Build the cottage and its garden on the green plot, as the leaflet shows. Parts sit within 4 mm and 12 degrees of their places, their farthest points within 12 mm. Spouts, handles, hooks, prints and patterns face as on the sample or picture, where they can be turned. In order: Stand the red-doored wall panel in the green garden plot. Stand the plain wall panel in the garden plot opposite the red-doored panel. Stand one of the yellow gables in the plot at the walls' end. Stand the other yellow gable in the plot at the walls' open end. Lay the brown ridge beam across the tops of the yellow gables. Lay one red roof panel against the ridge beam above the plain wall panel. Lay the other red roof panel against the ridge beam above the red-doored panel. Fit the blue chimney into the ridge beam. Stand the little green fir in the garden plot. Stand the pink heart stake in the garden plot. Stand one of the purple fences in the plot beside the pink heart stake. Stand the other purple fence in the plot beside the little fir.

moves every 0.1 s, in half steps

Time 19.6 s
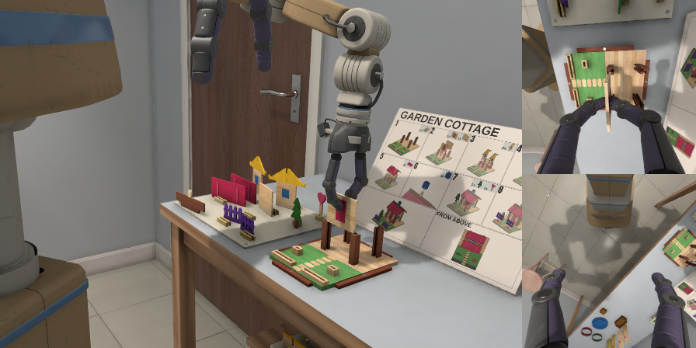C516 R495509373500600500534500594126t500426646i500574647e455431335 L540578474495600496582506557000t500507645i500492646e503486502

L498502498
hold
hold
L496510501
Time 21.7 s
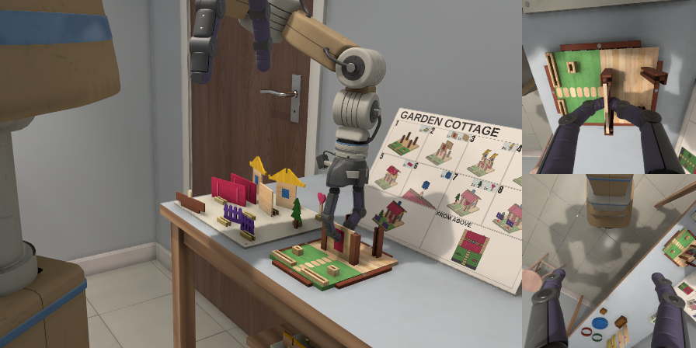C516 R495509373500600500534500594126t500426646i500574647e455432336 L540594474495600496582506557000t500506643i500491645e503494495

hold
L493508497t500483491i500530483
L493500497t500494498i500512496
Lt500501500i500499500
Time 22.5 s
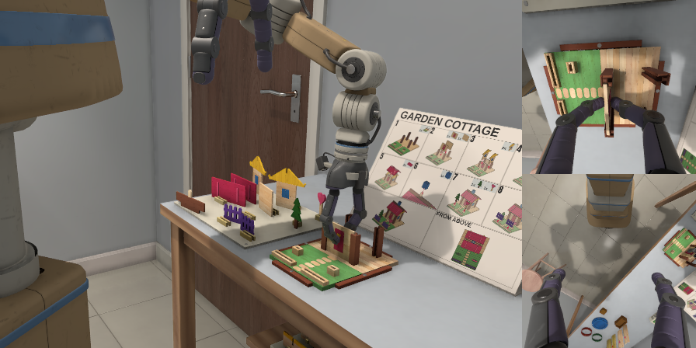C516 R495509373500600500534500594126t500426646i500574647e455431335 L540595474495600496582506557005t500510644i500488646e503494496

L496478499
L493460504
L484442520
L472434541
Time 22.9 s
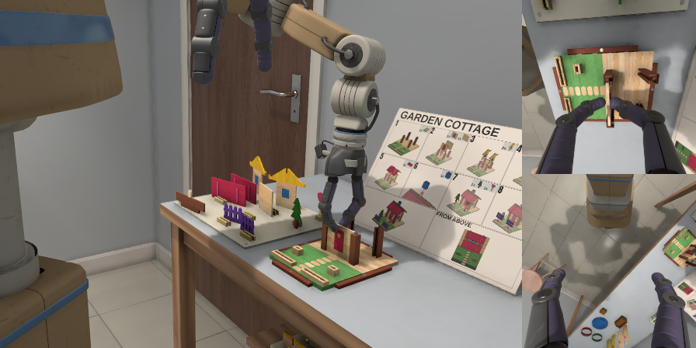C516 R495509373500600500534500594126t500426646i500574647e455431335 L539587476495600496582506557005t500509643i500487646e502490501

L461448562500506502500t500501501
L449468581499512504500t500504502i500499501
L444486589497512505500t500505503i500498501
L445500591498510502500t500505502
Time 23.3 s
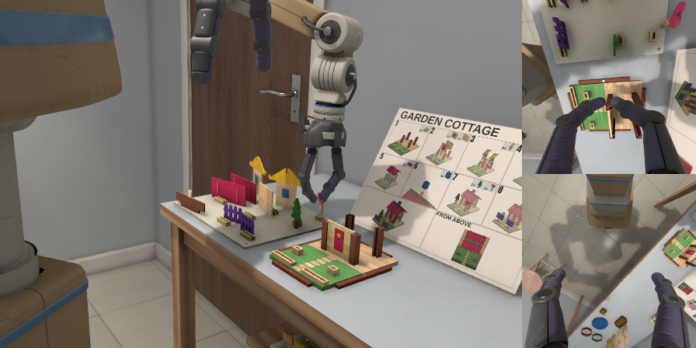C516 R495509373500600500534500594126t500426646i500574647e455431335 L529580492493600496585508552009t500512645i500487646e492484515

L443506591498510502500
L445506591498510502500
L445506591499510504500
L444506589499508504500
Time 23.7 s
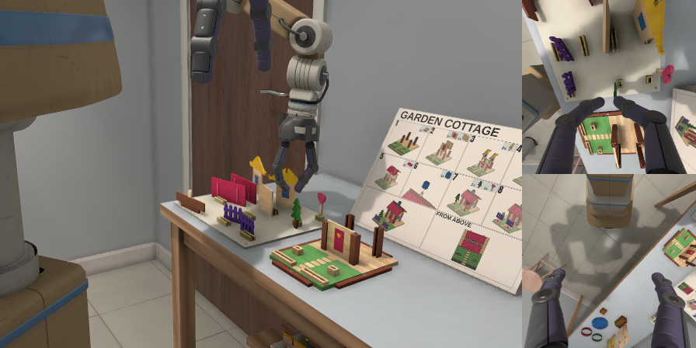C516 R495509373500600500534500594126t500426646i500574647e455431335 L518582512491599495589510545012t500515646i500486647e481480525

L447506584500508502500
L452506577500508500500
L464504557500506500500
L475500536500504502500
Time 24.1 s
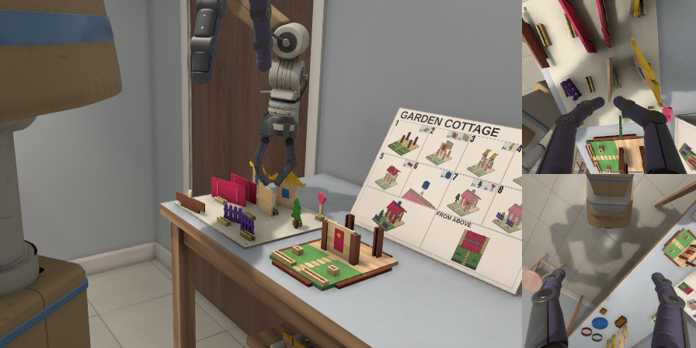C516 R495509373500600500534500594126t500426646i500574647e455432335 L508584529489599495591512540012t500515646i500486647e475477529

L487498515
L495496505500500500500
hold
hold
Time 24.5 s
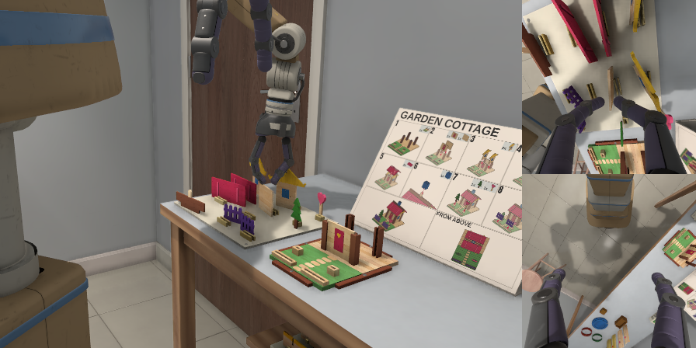C516 R495509373500600500534500594126t500426646i500574647e455432335 L507584531489599495591512539012t500515646i500486647e474477529

hold
L497506497
L497516497
L498522498
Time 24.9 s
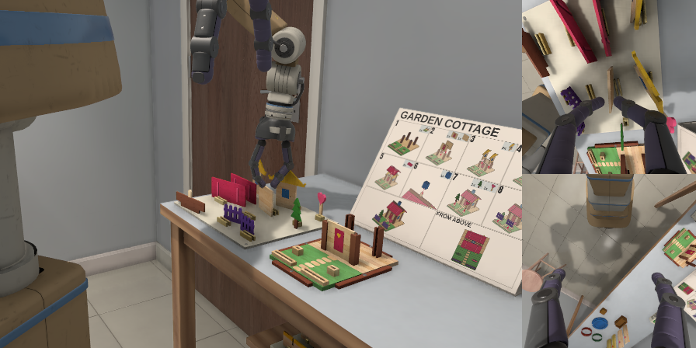C516 R495509373500600500534500594126t500426646i500574647e455432335 L507587531489599495591512539012t500515646i500486647e475478529

L498524498
L498522498
L496518499
L498508498
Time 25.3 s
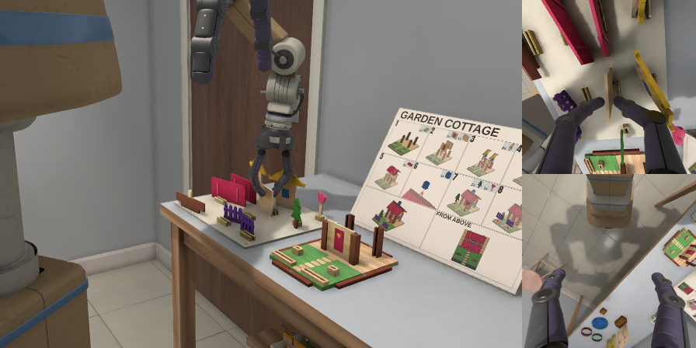C516 R495509373500600500534500594126t500426646i500574647e455432335 L507592531488599495591513539012t500515646i500486647e477481527

hold
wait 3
Lt500495500i500505500
hold
Lt500495500i500505500
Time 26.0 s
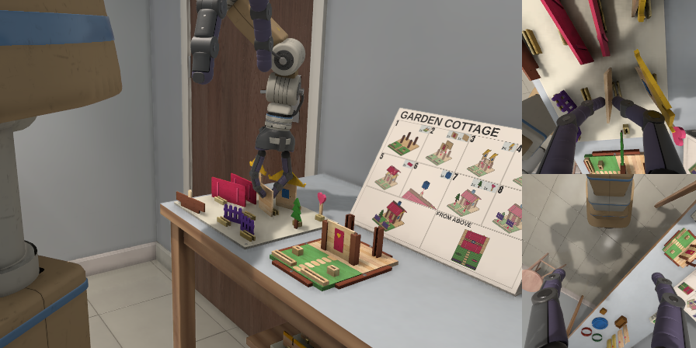C516 R495509373500600500534500594126t500426646i500574647e455432335 L507592531489599495591512539009t500513646i500487647e477482527

Lt500495500i500505500
Lt500495500i500505500
Lt500499499i500502499
Lt500490494i500517491
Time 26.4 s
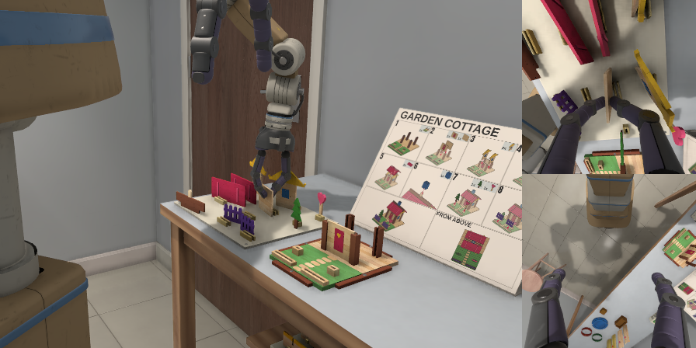C516 R495509373500600500534500594126t500426646i500574647e455432335 L507592531489599495591512539001t500508647i500491648e477482527

Lt500480488i500531480
Lt500474484i500538473
Li500537474
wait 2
L501482496
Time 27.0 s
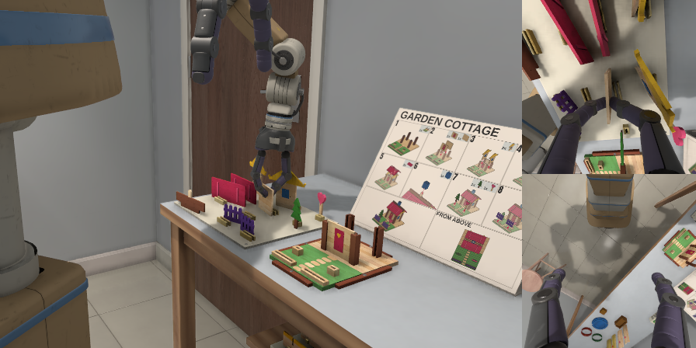C516 R495509373500600500534500594126t500426646i500574647e455432335 L507592531489599495591512539000t500507645i500493646e477482527

L508468492
L529460483500498500500
L551460472502494498500
L569466462502492498500
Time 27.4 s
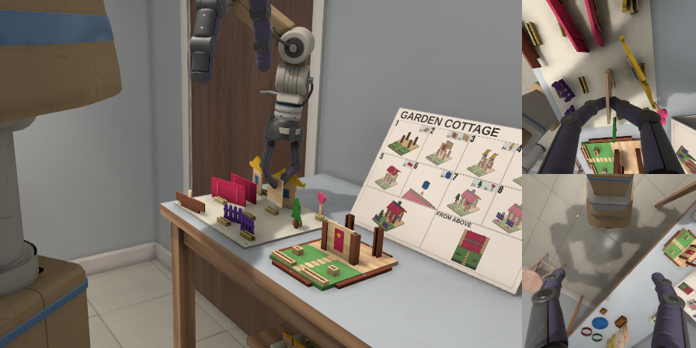C516 R495509373500600500534500594126t500426646i500574647e455432335 L514585528490599495591511541000t500507645i500493646e479480526

L580472455502492498500e562512457
L583476448502492498500e570514447
L580476445502492498500
L568478437502492498500
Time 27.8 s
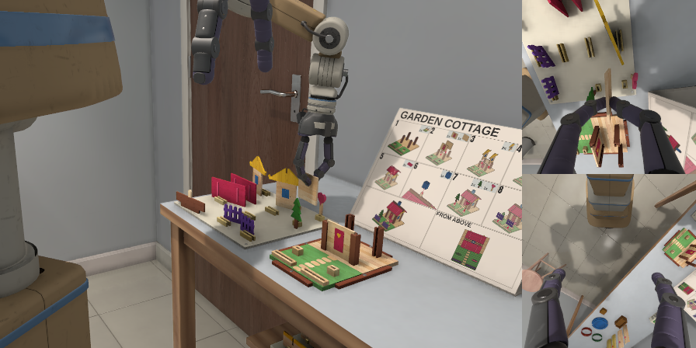C516 R495509373500600500534500594126t500426646i500574647e455432335 L532580517491600495588510546000t500507645i500493646e491483517

L564478430502492498500
L555478424502492498500
L547478418503492497500
L540478413503492497500
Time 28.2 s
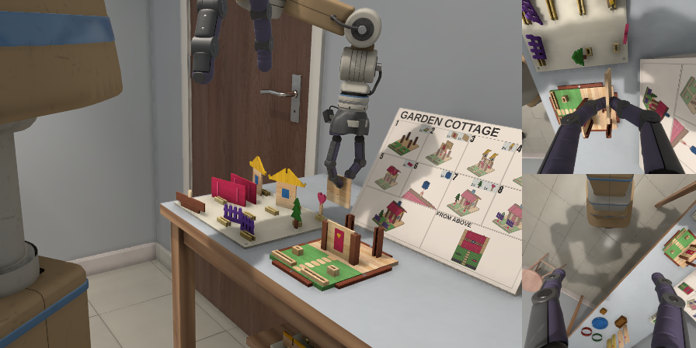C516 R495509373500600500534500594126t500426646i500574647e455432335 L546576501493600496585508552000t500507645i500493646e501484504

L534480414502492498500e536492441
L527486422502494498500
L522492434502494498500
L514500454500496498500
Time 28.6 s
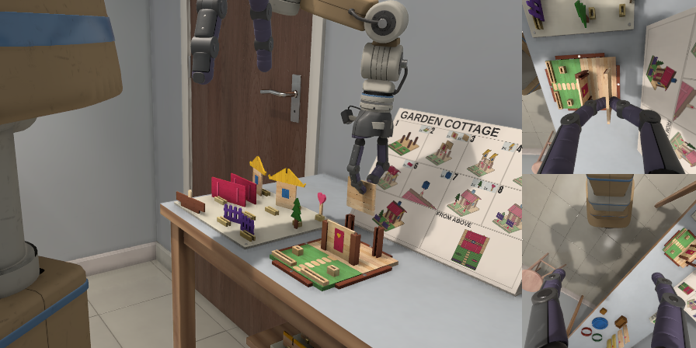C516 R495509373500600500534500594126t500426646i500574647e455432335 L553574484495600497582506557000t500507645i500493646e508483493

L506506472
L499506488
hold
hold
